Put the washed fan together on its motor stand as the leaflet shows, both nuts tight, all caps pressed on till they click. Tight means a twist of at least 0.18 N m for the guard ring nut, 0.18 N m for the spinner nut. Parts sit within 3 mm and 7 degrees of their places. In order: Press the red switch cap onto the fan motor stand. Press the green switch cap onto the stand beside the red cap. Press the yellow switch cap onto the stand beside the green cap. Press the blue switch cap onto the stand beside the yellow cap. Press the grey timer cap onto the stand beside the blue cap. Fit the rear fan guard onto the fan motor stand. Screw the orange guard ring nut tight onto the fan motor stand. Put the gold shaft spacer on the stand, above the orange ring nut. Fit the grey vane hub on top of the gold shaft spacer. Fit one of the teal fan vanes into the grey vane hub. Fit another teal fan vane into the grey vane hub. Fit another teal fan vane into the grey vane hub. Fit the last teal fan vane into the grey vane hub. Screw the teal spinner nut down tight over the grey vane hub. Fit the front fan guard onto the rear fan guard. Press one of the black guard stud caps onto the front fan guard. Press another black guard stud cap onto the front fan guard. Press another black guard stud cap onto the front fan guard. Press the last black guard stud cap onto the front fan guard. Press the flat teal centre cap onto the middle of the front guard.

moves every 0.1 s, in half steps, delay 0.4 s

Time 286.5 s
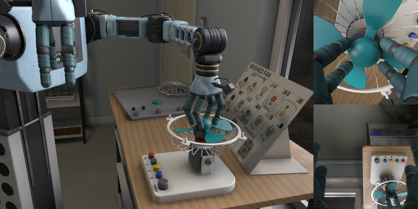C520 R456526371500600500474500597112t519434631i519566631m481566631r481434631e387491345 L533574426500600499423500436035t518525631i519474631m481474631r481526631e502517497

L500498504500332500500
L500498504500332500500
L500500504500334500500
L500500504500334500500
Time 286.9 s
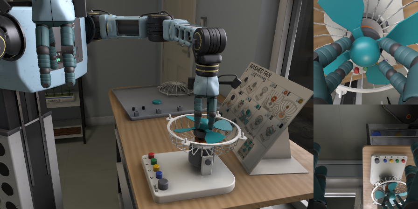C520 R456526371500600500474499597112t519434631i519566631m481566631r481434631e387491345 L533574425501600500500500400035t518525631i519474631m481474631r481526631e502516496

L500500504500334500500
L498498504500334500500
L498498504500334500500
L498498504500334500500
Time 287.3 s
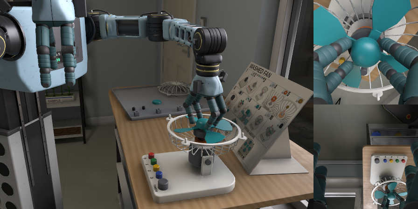C520 R456526371500600500474500597112t519434631i519566631m481566631r481434631e387491345 L533574425501600500576500436035t518525631i519474631m481474631r481526631e502516496

L498498504500334500500
L498498504500334500500
L498498504500334500500
L498500504500342500500
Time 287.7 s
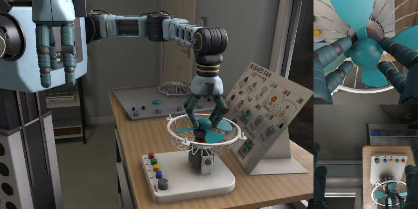C520 R456526371500600500474500597112t519434631i519566631m481566631r481434631e387491345 L533574426500600501599500517035t518525631i519474631m481474631r481526631e502515495

L498500504500382500500
L498500504498428500500
hold
L500498504
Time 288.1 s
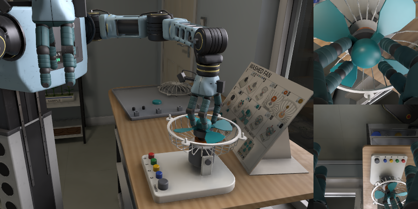C520 R456526371500600500474500597112t519434631i519566631m481566631r481434631e387491345 L533574426500600501551499586035t518525631i519474631m481474631r481526631e502515495

hold
hold
Lt500495500i500505500m500505500r500496500
hold
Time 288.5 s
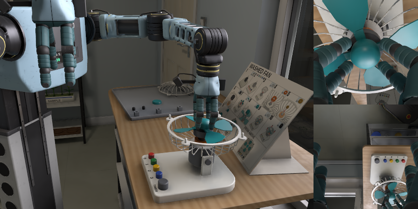C520 R456526371500600500474500597112t519434631i519566631m481566631r481434631e387491345 L533574426499600500502500600035t518525631i519474631m481474631r481526631e502515496

Lt500495500m500505500r500496500
Lt500495500i500504500m500505500r500496500
Lt500495500i500505500m500501500r500496500
Lt501500500i500502500r500496500
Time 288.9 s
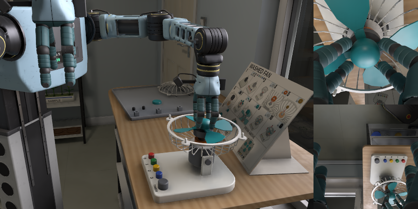C520 R456526371500600500474500597112t519434631i519566631m481566631r481434631e387491345 L533574426499600500501500600031t518523631i519476631m481476631r481525631e502515496

Lt500497499i500504499m500506498r500496499
Lt500490496i500515494m500517494r500486495
Lt500484494i500524490m500526490r500478491
Lt500483493i500525489m500526489r500476490
L498498504500508500500m500525489r500477490
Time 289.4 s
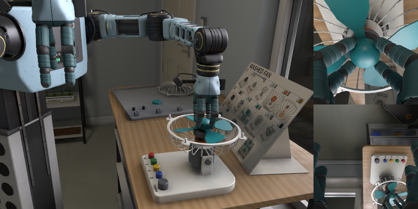C520 R456526371500600500474500597112t519434631i519566631m481566631r481434631e387491345 L533574426499600500501500600024t519519631i519479631m481478631r481520631e502515496

L498498504500546500500i500524489m500525488r500477489
L498498504500590500500m500526488r500476489
L498498504500628500500t499484493i500525488
L498498504500648500500t499483493i500526488m500527487r500475488
L498498502500654500500
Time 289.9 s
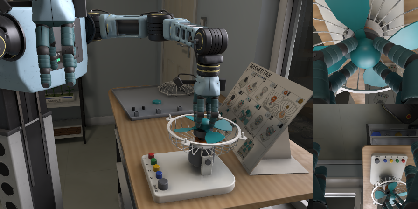C520 R456526371500600500474499597112t519434631i519566631m481566631r481434631e387491345 L533574426499600500501500600018t519516630i519482630m481482631r481518630e502515496

L498498502500658500500
L498498502500658500500
L498498502500658500500
L498498502500658500500
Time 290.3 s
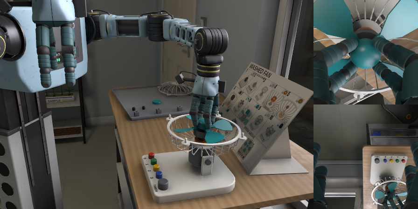C520 R456526371500600500474500597112t519434631i519566631m481566631r481434631e387491345 L533574426499600500552500585018t520516630i519482630m481482630r481518630e502515496

L498498502500658500500
L496498502500658500500
L496498502500658498500
L496498502498658500500
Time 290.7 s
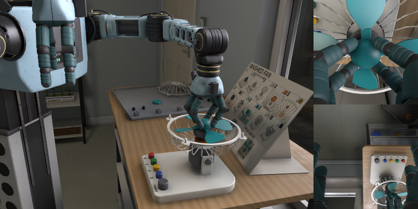C520 R456526371500600500474500597112t519434631i519566631m481566631r481434631e387491345 L534574426500600501598500519017t520516630i519483630m481482630r481518630e502516495

L496498502498658500500
L496498502500658500500
L496498504500660500500
L494498503500660500500
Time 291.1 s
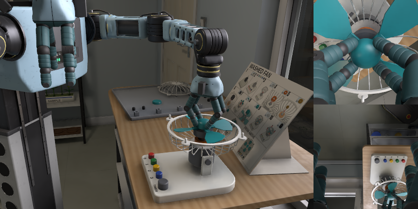C520 R456526371500600500474500597112t519434631i519566631m481566631r481434631e387491345 L534574426500600501581500441017t520516630i519483630m481482630r481518630e502516495

L494498503498660500500
L494498503498658500500
L494496503498658500500
L496498504500658500500
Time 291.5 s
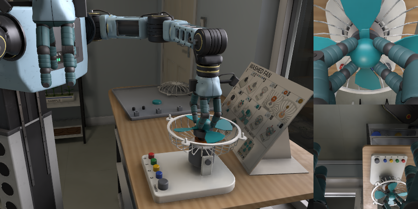C520 R456526371500600500474500597112t519434631i519566631m481566631r481434631e387491345 L534574425501600500511500401017t520516630i519483630m481482630r481518630e502517496

L495498506500658500500t498484493i501526487m501527487r501475488
L495498506500660500500i501526487m501527487r501475488
L495498506500660500500i501526487m501526487r501475488
L495498506500660500500i501526487m501526487r501475488
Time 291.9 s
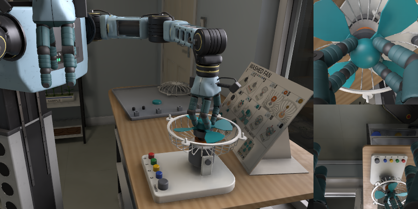C520 R456526371500600500474499597112t519434631i519566631m481566631r481434631e387491345 L533574425501600499434500425018t520516630i519482630m481482630r481518630e502517496

L495498506500652500500i501527487m501526488r501475488
L496498504500614500500i501528487m502525488r502475488
L496498504500572500500i502529486m502524489r502475488
Li502529485m502522489r502476488
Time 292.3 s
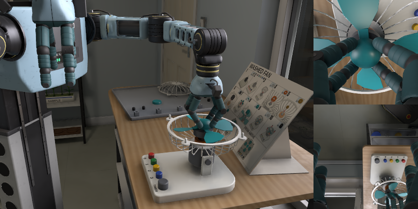C520 R456526371500600500474499597112t519434631i519566631m481566631r481434631e387491345 L533574426500600499400500497018t519516630i519482630m481483630r481517630e502517497

Li502530485m502522489r502476488
Li502530485m502522489r502476488
Li502530485m502521489r502476488
Lt498490496i502523490m502516493r502481492
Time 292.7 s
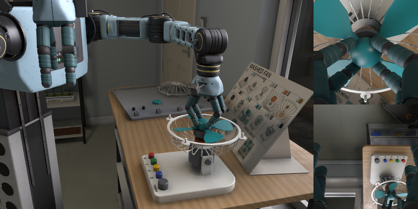C520 R456526371500600500474500597112t519434631i519566631m481566631r481434631e387491345 L534574426500600499418500557017t521514629i519481631m481485630r481516630e502517497

Lt499497499i501508498m501506498r501493498
Lt500501500i500499500m500499500r500501500
Lt499504500i500497500m500496500r500503500
Lt499506500i500496499m500495500r500505500
Lt498511501i500495499m500491500r500508500
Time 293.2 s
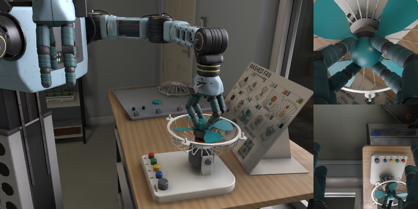C520 R456526371500600500474500597112t519434631i519566631m481566631r481434631e387491345 L534574426500600499421500561017t522514629i519480631m481486629r481517630e502517497

Lt496512502i500495500m500490501r500506501
Lt497508502m500491501
L498496502t498503501i500501500m500493501
L500474504t499499500i500502500m500498500
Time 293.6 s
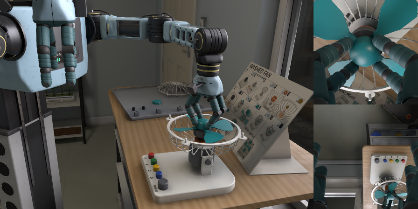C520 R456526371500600500474500597112t519434631i519566631m481566631r481434631e387491345 L534574426500600499422500562026t522518629i519475631m481481630r481520630e502517497

L499452510500498500500m500502500
L498440536500486500500
L499444570500474500500
L501458615500458500500
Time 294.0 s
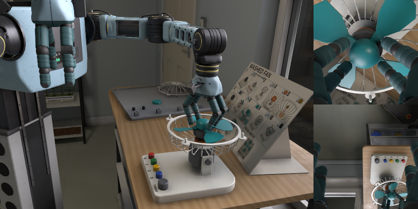C520 R456526371500600501474499597112t519434631i519566631m481566631r481434631e387491345 L533574426500600499422500563038t519527631i519472631m481472631r481525631e502517497

L503472651500444502500
L503484675502436502500e506492661
L502492685502430502500e489492670
L501498689502430502500
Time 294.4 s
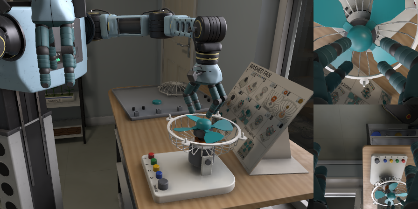C520 R456526371500600501474499597112t519434631i519566631m481566631r481434631e387491345 L533566431500600499418501557035t519525631i519474631m481474631r481525631e503514501

L499502689502428502500
L499504689502428502500
L501506689502428502500
L501508689502428502500
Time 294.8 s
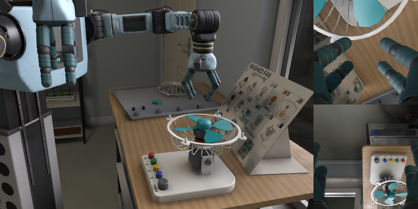C520 R456526371500600501474499597112t519434631i519566631m481566631r481434631e387491345 L534563456501600499404501528035t519525631i519474631m481474631r481525631e505512524

L501512689502428502500
L499518689502428502500
L499522689502428502500
L499528687502430502500
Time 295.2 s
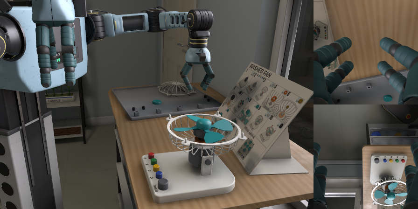C520 R456526371500600501474499597112t519434631i519566631m481566631r481434631e387491345 L535564484501600499400501492035t519525631i519474631m481474631r481525631e498513549

L501532687502430502500
L500538685502430500500
L500544685502430500500
L500548683502430500500
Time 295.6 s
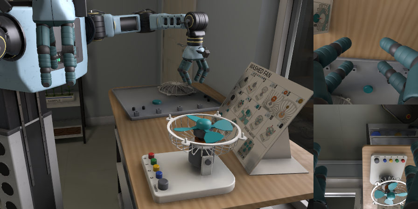C520 R456526371500600501474499597112t519434631i519566631m481566631r481434631e387491345 L535566512500600499410500456035t519525631i519474631m481474631r481525631e485516567

L500550681502430500500
L500550681502432500500
L500550681502432500500
L500552681502432500500
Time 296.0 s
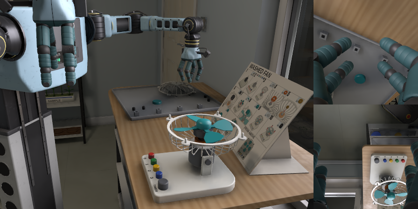C520 R456526371500600500474500597112t519434631i519566631m481566631r481434631e387491345 L536572539500600499431499427035t519525631i519474631m481474631r481525631e471518578

L500552679504432500500
L501548671504436500500
L500544657504440498500
L499536631504450498500
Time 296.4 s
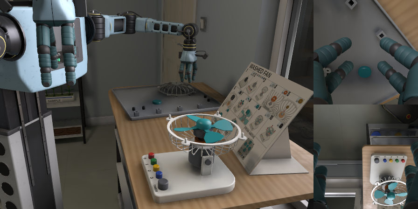C520 R456526371500600500474500597112t519434631i519566631m481566631r481434631e387491345 L537580566500600498461498408035t519525631i519474631m481474631r481525631e463518582

L498526600504462498500
L498516562502476498500
hold
L499502512
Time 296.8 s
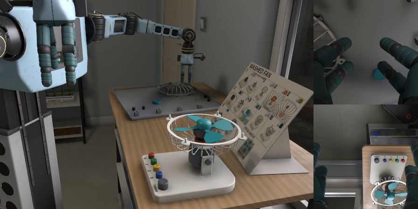C520 R456526371500600500474500597112t519434631i519566631m481566631r481434631e387491345 L537588592499600499494498400035t519525631i519474631m481474631r481525631e463519582

hold
hold
hold
hold
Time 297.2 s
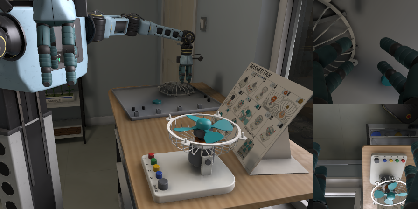C520 R456526372500600500474500597112t519434631i519566631m481566631r481434631e387491345 L537591602500600499507499400035t519525631i519474631m481474631r481525631e466520581

hold
L496498498
L496498496
hold
hold
L498498498
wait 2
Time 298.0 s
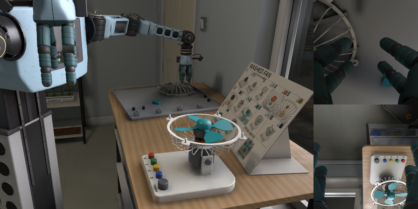C520 R456526371500600500474500597112t519434631i519566631m481566631r481434631e387491345 L537591602500600500508500400035t519525631i519474631m481474631r481525631e466520581

B498503500
B491512499
B482525497
B473536495
B468543494
B468544494
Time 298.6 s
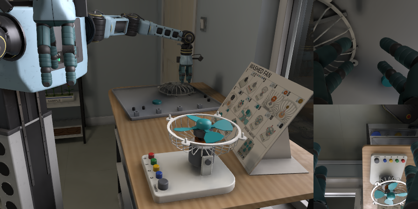C520 R456526372500600500474500597112t519434631i519566631m481566631r481434631e387491345 L537591602500600500508500400035t519525631i519474631m481474631r481525631e465520581

B473538495
B480527497
B490513499
hold
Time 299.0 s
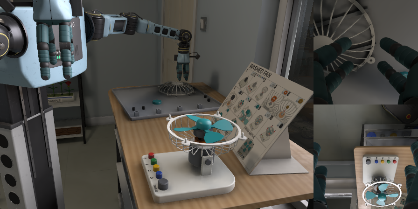C520 R450526386500600500475500597112t519434631i519566631m481566631r481434631e381491361 L534590616500600500506500400035t519525631i519474631m481474631r481525631e462519596

hold
hold
hold
hold
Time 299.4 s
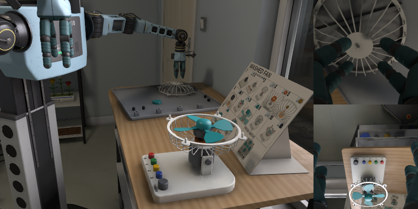C520 R445525402500600500476500597112t519434631i519566631m481566631r481434631e376492375 L532591630500600499505499400035t519525631i519474631m481474631r481525631e459519609

hold
hold
hold
hold
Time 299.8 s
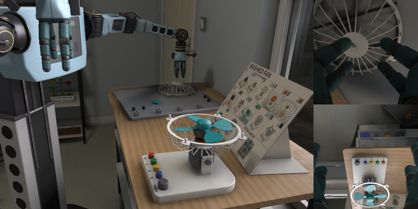C520 R446526399500600500477499597112t519434631i519566631m481566631r481434631e376491375 L532590628500600500505500400035t519525631i519474631m481474631r481525631e460520609

hold
hold
L486516515500498500500
L478534524500496500500
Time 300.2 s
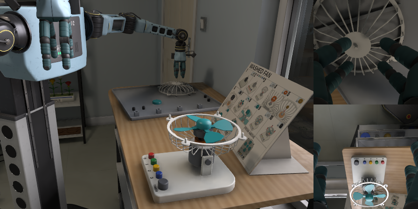C520 R445526400500600500476500597112t519434631i519566631m481566631r481434631e376491375 L532591628500600500505500400035t519525631i519474631m481474631r481525631e459520609

L475550528
L480554522
L486540515
hold
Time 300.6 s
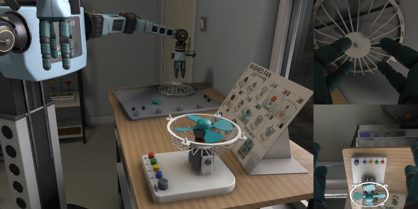C520 R445526400500600500476500597112t519434631i519566631m481566631r481434631e376491375 L532591629500600499505499400035t519525631i519474631m481474631r481525631e459520609

hold
hold
hold
Lt500507500i500494500m500494500r500507500
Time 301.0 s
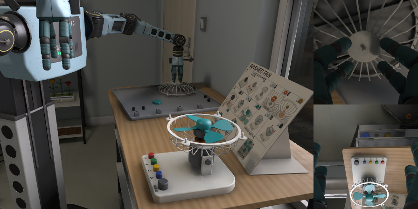C520 R445526400500600500476500597112t519434631i519566631m481566631r481434631e376491375 L529599633500600499507499400035t519525631i519474631m481474631r481525631e460521609

Lt500519500i500482500m500482500r500519500
Lt500530500i500471500m500470500r500530500
Lt500533500i500463499m500463499r500537499
Lt500532495i500465495m500465495r500534495
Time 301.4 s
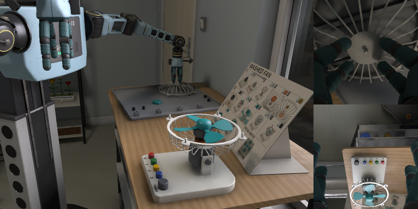C520 R445526400500600500476500597112t519434631i519566631m481566631r481434631e376491375 L528600633500600499507499400035t519525631i519474631m481474631r481525631e460521609

hold
hold
hold
L498500500
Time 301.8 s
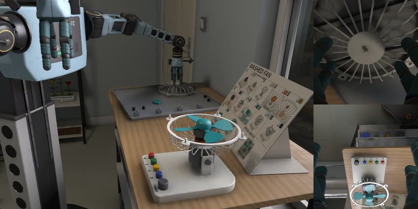C520 R445526400500600500476500597112t519434631i519566631m481566631r481434631e376491375 L528600633500600500507500400098t519558631i519444632m481444632r481556632e460521609

L498514498
L500526498
L500536498502500498500
L500534498
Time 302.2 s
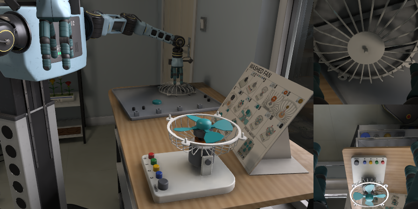C520 R445526400500600500476500597112t519434631i519566631m481566631r481434631e376491375 L528600633500600500507500400112t519573626i519426627m481426627r481573627e460521609

L498526500
hold
hold
Lr500501500
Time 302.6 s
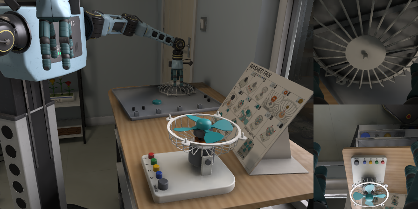C520 R445526400500600500476500597112t519434631i519566631m481566631r481434631e376491375 L529604633500600500507500400112t519574626i519426627m481426627r481573627e461522608

Lm500501500
Lt499500500i500501500
Lt499496503i500506503m500506503r500494503
Lt499491505m500507504r500493504
Lt500496503m500509505
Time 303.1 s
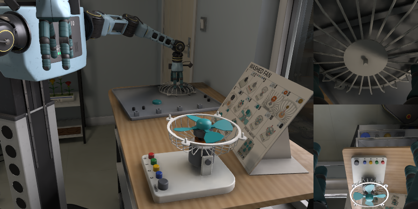C520 R445526400500600500476500597112t519434631i519566631m481566631r481434631e376491375 L529606633501600501507500400112t519574626i519426626m481425626r481574627e462522607

Lt500495503i500504503m500503503r500494503
Lt500496501i500504502m500504502
Li500505502
Lt500487504i500518505m500519505r500480506
Lt500476506i500534507m500536507r500463507
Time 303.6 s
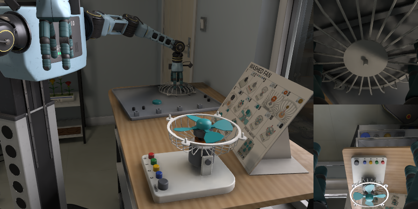C520 R445526400500600500476500597112t519434631i519566631m481566631r481434631e376491375 L529606633501600500507500400112t518569630i519430628m481430629r481570629e462522607

Lt500475506i500536507m500538507r500461506
Lt502484503i500526506m500527505r500473504
L498502500t503491502i500517505m500517504r500483503
Lt504495501i500512503m500512503r500490502
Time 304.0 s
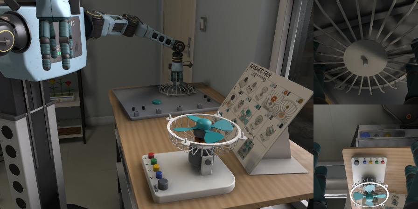C520 R445526400500600500476500597112t519434631i519566631m481566631r481434631e376491375 L529606633501600500507500400112t518564631i519433630m481434631r481566631e462522607

Lt504498501i500509503m500508502r500493502
Lt504499501i500506502m500506502r500495502
Lt504499501i500504502m500504501r500497501
Lt503500501i500502501m500502501r500498501
L498496498t503500500m500501500r500498500
L498488498i500502500r500499500
L498478498t503498500i500504501m500504501r500496501
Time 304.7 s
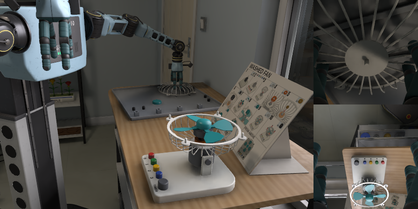C520 R445526400500600500476500597112t519434631i519566631m481566631r481434631e376491375 L529606633501600501507501400112t515563632i519435631m481437632r481563632e462522607

L498466500
L496450500t503499501i500503501m500502501r500497501
L498438500i500502501r500498501
L498434500i500501501m500501501r500499501
L498438498t503500500m500501500
L498456500t503499500i500502501m500502501r500497501
